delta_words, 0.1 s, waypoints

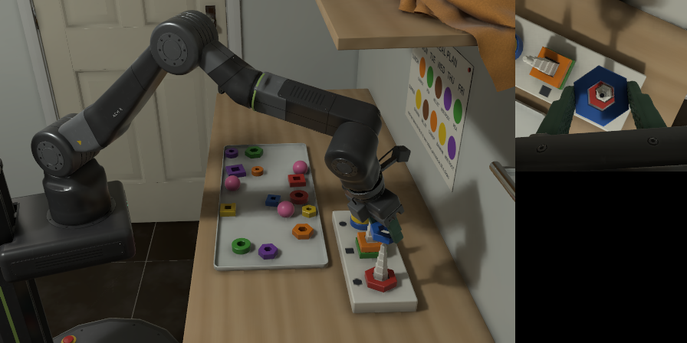R 234 649 892, 39 89 24, 51 1 -86, 54. Base. Camera 1619, -1 50 87, 100 3 0

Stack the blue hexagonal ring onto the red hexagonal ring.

R down 38 close 13 B500500499
